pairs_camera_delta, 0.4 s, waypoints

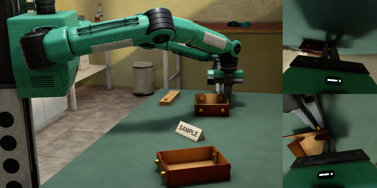R 340 24 1698, 3 97 26, 99 1 -15, 2. L 326 11 1760, -8 85 -52, 99 0 -15, 11. Base. Camera 503, -4 -96 -26

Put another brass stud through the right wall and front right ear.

R: position x=+0 y=+0 z=+0 grip=-2 | L: position x=-2 y=-2 z=-10 grip=-11 | base forward=+0 left=+0 turn_left=+0.0
